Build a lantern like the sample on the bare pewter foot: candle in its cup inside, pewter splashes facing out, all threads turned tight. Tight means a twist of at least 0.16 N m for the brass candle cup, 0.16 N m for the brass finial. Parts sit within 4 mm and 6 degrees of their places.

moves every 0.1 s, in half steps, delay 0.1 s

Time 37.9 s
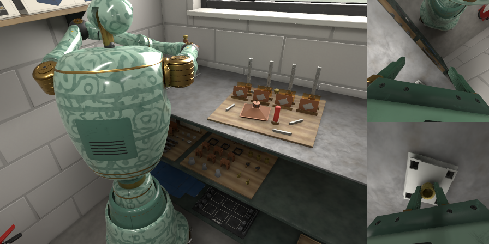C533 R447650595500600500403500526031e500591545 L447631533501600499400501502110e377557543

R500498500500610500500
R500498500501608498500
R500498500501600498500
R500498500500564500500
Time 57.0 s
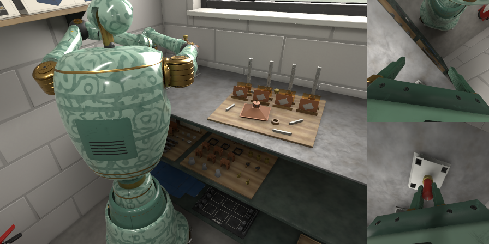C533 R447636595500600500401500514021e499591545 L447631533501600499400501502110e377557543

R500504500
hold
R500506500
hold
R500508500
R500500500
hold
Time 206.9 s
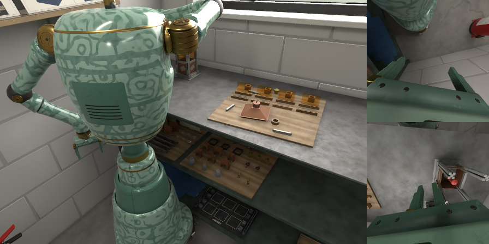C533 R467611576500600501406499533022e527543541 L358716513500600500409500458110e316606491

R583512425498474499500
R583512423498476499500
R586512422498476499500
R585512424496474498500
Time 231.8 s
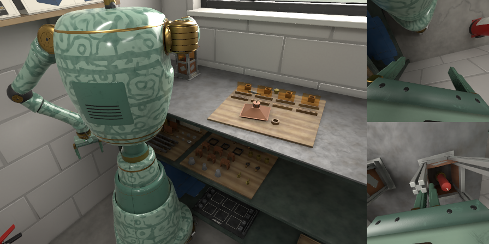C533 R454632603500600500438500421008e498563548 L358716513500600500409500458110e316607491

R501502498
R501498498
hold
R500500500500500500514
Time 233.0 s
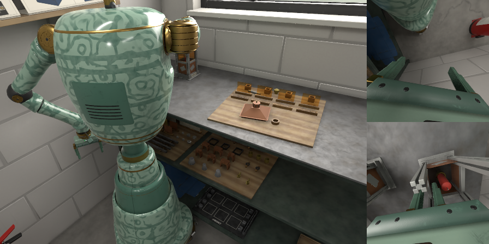C533 R454630603500600500438500421022e499562548 L358716513500600500409500458110e316607491

R501406498
R509406495
R546440485e551454492
R582480472498502499500e588476483
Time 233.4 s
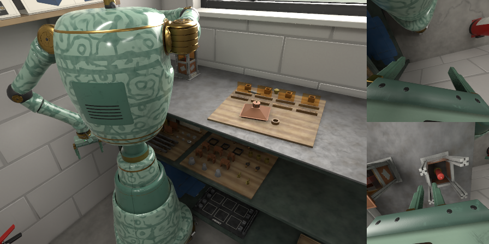C533 R455611603500600501438500421022e502552548 L358716513500600500409500458110e316606491

R602502466e602490474
R605508465497502501500e600502469
R605508465e597502461
R603510464498502499500
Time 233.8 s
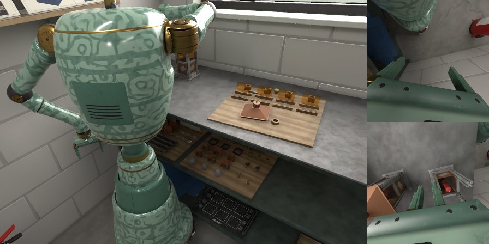C533 R474609597500600500437500422022e522548543 L358716514500600500409500458110e316606491

R605508465
R604508466498502499500
R602510466498504499500
R603510464
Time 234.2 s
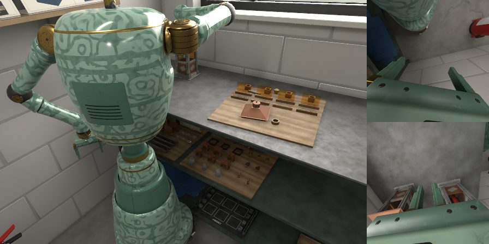C533 R496610589500600500436500423022e541549533 L358716513500600500409500458110e316607491

R603508464
R605508465500502500500
R603508464
R602508466498502499500
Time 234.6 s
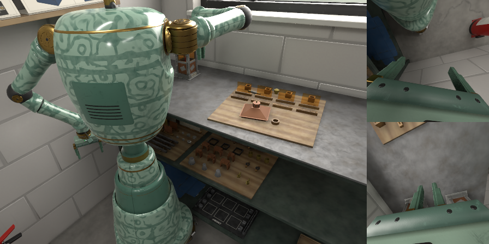C533 R518612582500600500435500424022e555551519 L358716513500600500409500458110e316607491

R600508465498502499500
R602508466
R602506466500502500500
R602506466
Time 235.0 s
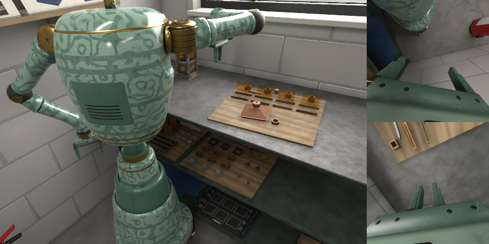C533 R540614574500600500434500425022e563553506 L358716513500600500409500458110e316607491

R600508465499502497500
R602508466499504497500
R599508467
R598512466500502500500
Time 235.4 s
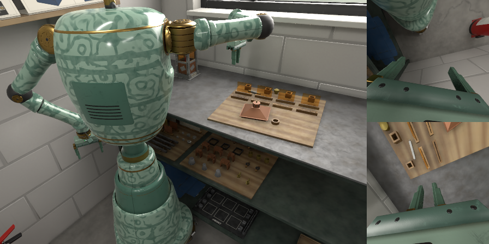C533 R562616567500600500433500426022e568555495 L358716513500600500409500458110e316607491

R592528468500502500500
R584548471e504506486
R559574480501502498500e500514500
R531590489501504498500
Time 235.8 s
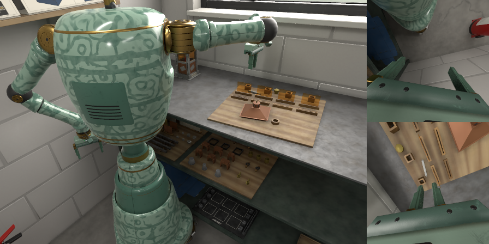C533 R582622560499600500432499427022e569557489 L358716513500600500409500458110e316607491

R511592496
R501580498
R497562501
R497544501
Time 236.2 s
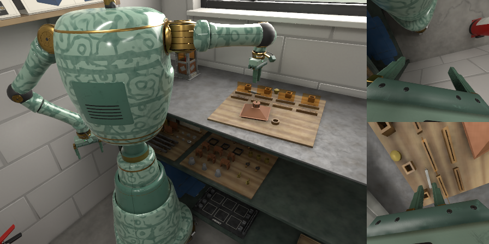C533 R587641558500600499431499428022e568563492 L358716513500600500409500458110e316606491

R497522501
hold
R500500500
hold
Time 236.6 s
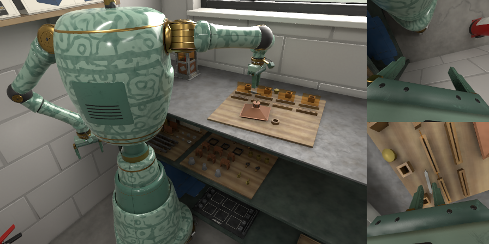C533 R586647558500600500430500428022e567565494 L358716513500600500409500458110e316606491

hold
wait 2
R496516498
R496534498500498500500
R496542498
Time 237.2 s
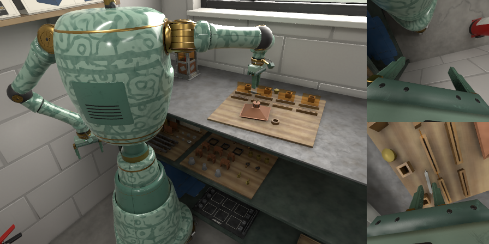C533 R586648558500600500430500428022e567566494 L358716513500600500409500458110e316606491

R498536499
R501520498
hold
hold
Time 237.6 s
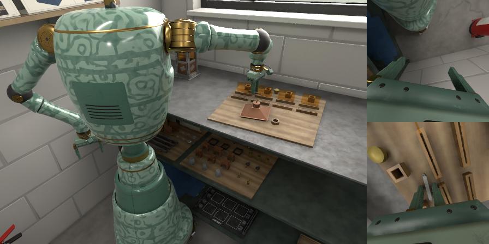C533 R586656558500600500431500428022e566569496 L358716513500600500409500458110e316606491

hold
hold
R500500500500500500478
hold
hold
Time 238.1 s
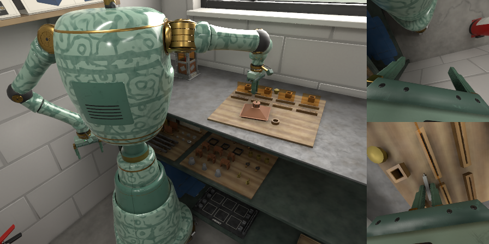C533 R586656558500600500431500428008e566569496 L358716513500600500409500458110e316606491

hold
R500496500
R500480500500504500500
R500462500500508500500
R498440499500514500500
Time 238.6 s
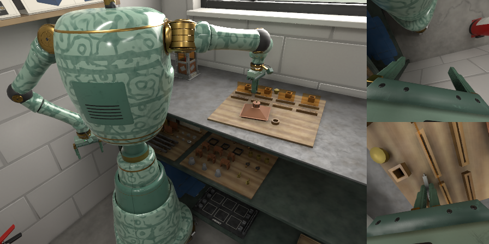C533 R586653558500600500430500429008e566568495 L358716513500600500409500458110e316606491

R498420499498520499500
R484410502498526499500
R467406505498532499500
R441420510498536499500e505466493
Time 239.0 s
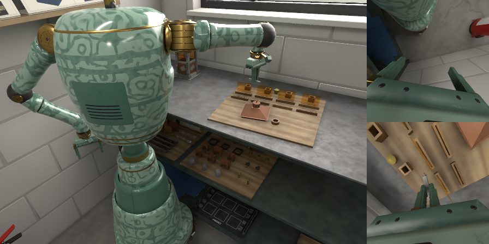C533 R584636558501600500419501442008e569562491 L358716513500600500409500458110e316606491

R419436515496536498500e499470506
R405454518496534500500
R396466518497532501500
R394476519497530501500
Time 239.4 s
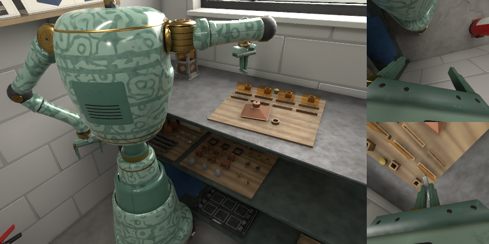C533 R566624562502600498407501464008e569556491 L358716513500600500409500458110e316606490

R394480519497528501500
R394480519497528501500
R394480519499528502500
R392480519499528502500e474476554
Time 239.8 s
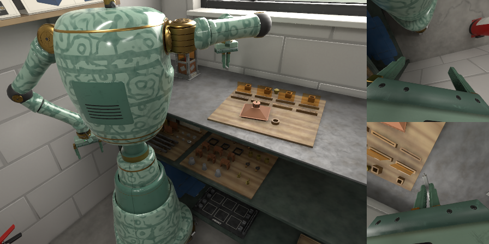C533 R543619566501600496401500485008e566554499 L358716513500600500409500458110e316606491

R394480518498528499500e472476555
R394480519498530499500e466478559
R394482519497530501500e461482560
R394480518499528502500e454476561
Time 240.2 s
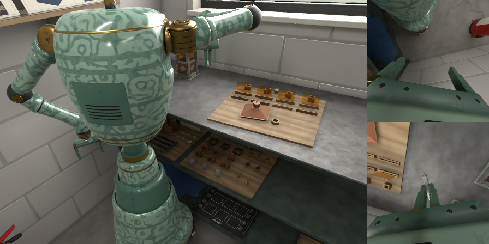C533 R521615570501600494400501507008e560550511 L358716513500600500409500458110e316607491

R394480518499528502500
R394478519499530502500
R394480519499530502500
R396480518499528502500
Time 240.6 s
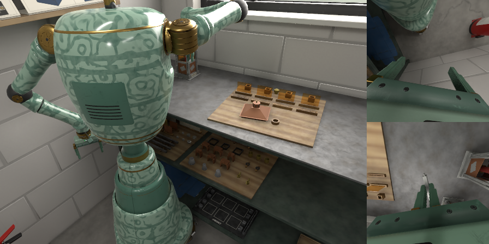C533 R498611574499600493404501529008e549544525 L358716513500600500409500458110e316607491

R394480519499528502500
R394480519499528502500
R398480519499528502500
R408482517501526503500
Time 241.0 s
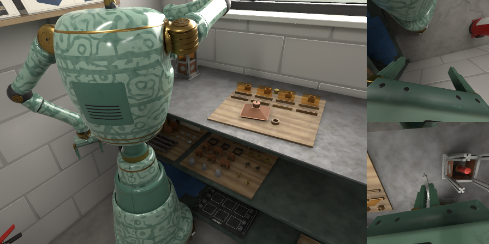C533 R475607579497600492413501548008e533539536 L358716513500600500409500458110e316607491

R422488514501522503500
R450502509499516502500
R477516503500508500500
R494516499502504501500
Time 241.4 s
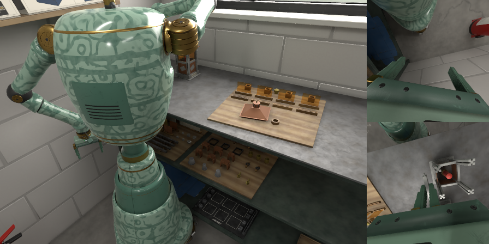C533 R461606581495600492421501561008e520537542 L358716513500600500409500458110e316607491

R500506500
hold
hold
hold
hold
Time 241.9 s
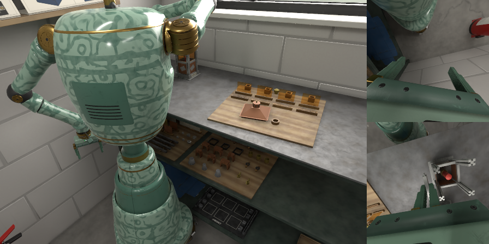C533 R460608581495600493421500562008e520538542 L358716513500600500409500458110e316607491

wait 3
R494500508
R487500516
R480502522
R476502525
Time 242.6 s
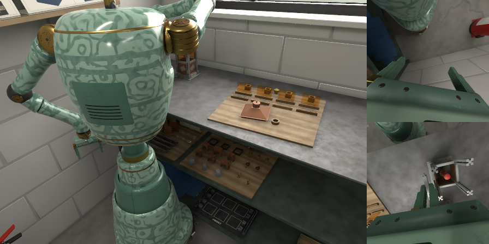C533 R459608583495600493421500562008e518539543 L358716513500600500409500458110e316607491

R482506521
R492510514
R499514506
R502514501
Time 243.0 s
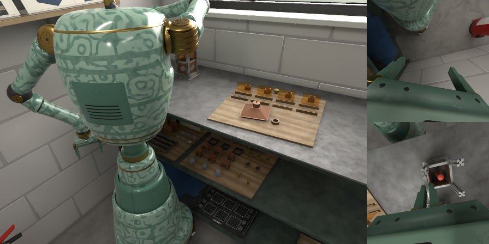C533 R455610588495600493421500562008e512541545 L358716513500600500409500458110e316607491

R502508501
R503504503
R502504501503500497500
R501506498509500493500
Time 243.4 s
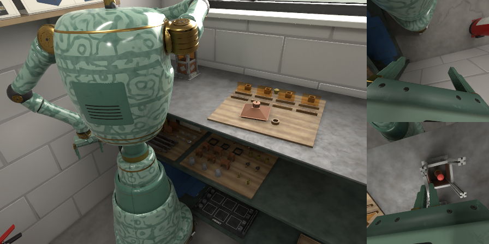C533 R456612588495600493421500562008e512542545 L358716513500600500409500458110e316607491

R499508497510500491500
R497508497509500495500
R498504499
hold
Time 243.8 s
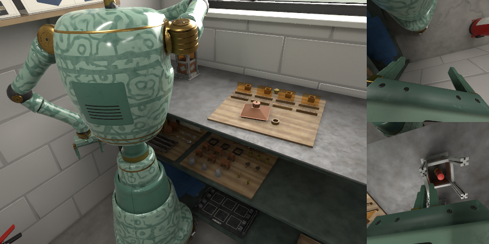C533 R456614588499600499421500562008e512541545 L358716513500600500409500458110e316607491

hold
R501498498501500498500
hold
hold
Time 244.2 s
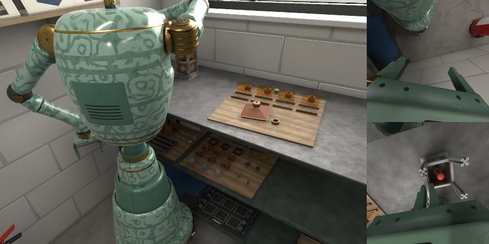C533 R456614588500600500421500562008e512541545 L358716513500600500409500458110e316607491

R500514500
R500532500
R500550500
R501560498
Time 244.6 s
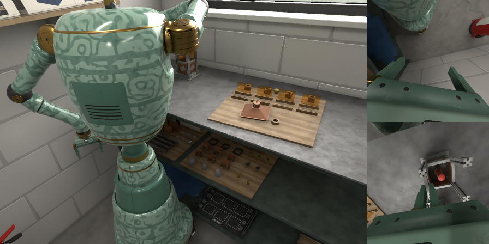C533 R456617588500600500421500562008e511543546 L358716513500600500409500458110e316607491

R499560497
R501554498
R501540498
R500526500
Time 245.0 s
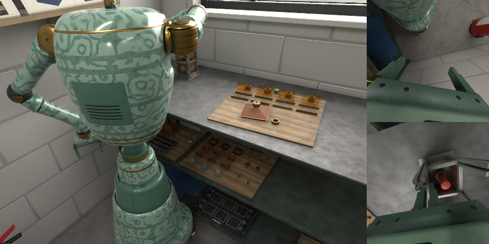C533 R456630588500600500421500562008e510551547 L358716513500600500409500458110e316607491

R500512500
hold
hold
R500498500
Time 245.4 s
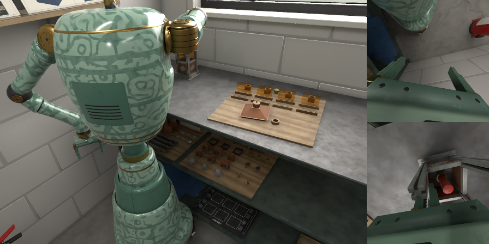C533 R456633588500600500421500562008e510554547 L358716513500600500409500458110e316607491

hold
hold
hold
R500500500500500500514
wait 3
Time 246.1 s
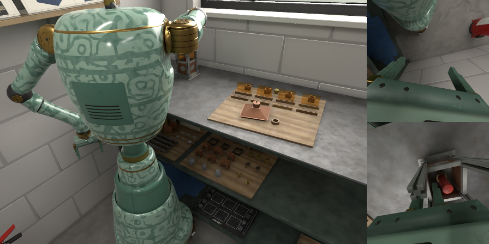C533 R456634588500600500421500562022e510554547 L358716513500600500409500458110e316607491

R501492498
R501478498
R501458498
R501438498
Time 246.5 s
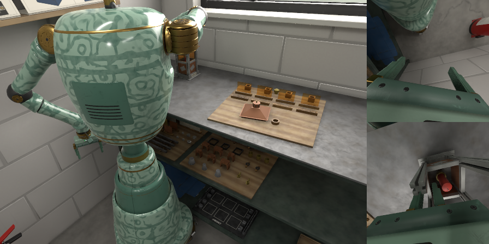C533 R456630588500600500421500562022e510552547 L358716513500600500409500458110e316607491

R500418500
R500406500500502500500
R515416496500510500500
R550454485498522499500
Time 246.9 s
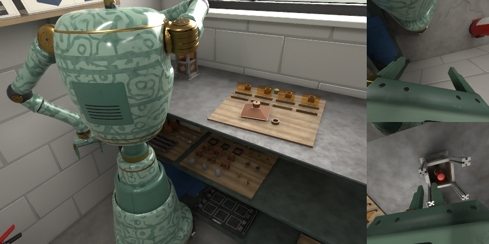C533 R456613588500600501422499563022e512542546 L358716513500600500409500458110e316607491

R584492477498532499500
R600512476498536499500
R601518474499536502500
R601520472500534500500
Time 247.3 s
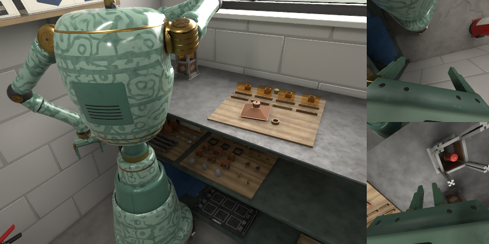C533 R474611583500600500439500579022e525536540 L358716513500600500409500458110e316607491

R601518472498534499500
R601516474498536499500
R601518474498536499500
R599520473500534500500
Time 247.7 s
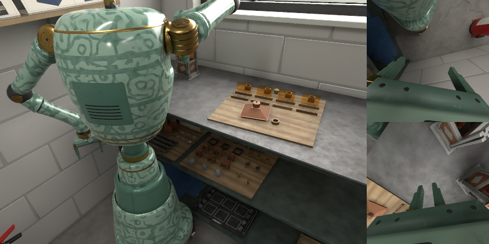C533 R495615578500600500462500592022e542537530 L358716513500600500409500458110e316607491

R601518472501534498500
R601516472499534497500
R601518474498534499500
R599518473500534500500
